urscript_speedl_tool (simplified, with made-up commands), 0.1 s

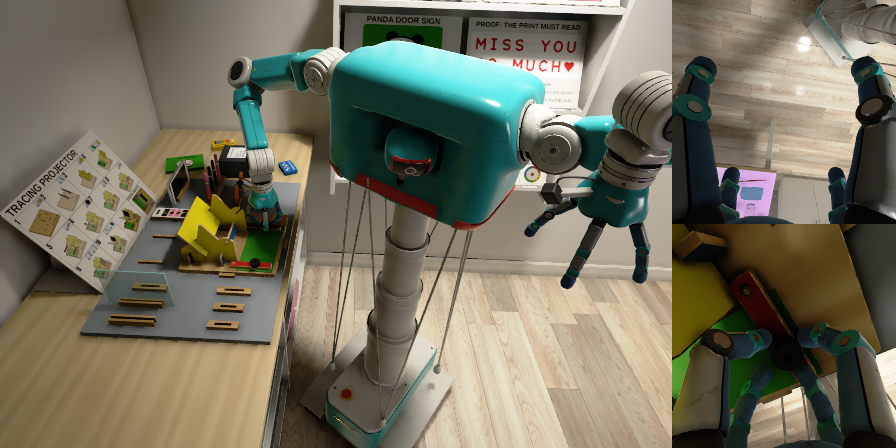R -197 805 982, -2 100 0, 98 2 20, 33, tips 0 -23 123, 24 0 123, 0 24 123, -24 0 123. L 362 398 433, 0 100 0, -78 0 62, 126, tips 0 73 123, 73 0 123, 0 -73 123, -73 0 123. Base. Camera 862, 1 63 77, 100 -2 0

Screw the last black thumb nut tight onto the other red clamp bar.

right: speedl(in_tool([0.000, 0.000, 0.000, 0.01, 0.00, 0.05]), a=5)
right: rq_move(194)
right: set_thumb([0.000, 0.044, 0.001])
right: set_index([-0.045, 0.000, 0.001])
right: set_middle([0.000, -0.044, -0.002])
right: set_ring([0.029, 0.000, 0.001])
left: speedl(in_tool([0.000, 0.000, 0.000, 0.00, 0.00, 0.00]), a=5)
left: rq_move(0)
left: set_thumb([0.000, 0.000, 0.000])
left: set_index([0.000, 0.000, 0.000])
left: set_middle([0.000, 0.000, 0.000])
left: set_ring([0.000, 0.000, 0.000])
set_base([0.000, 0.000, 0.00])
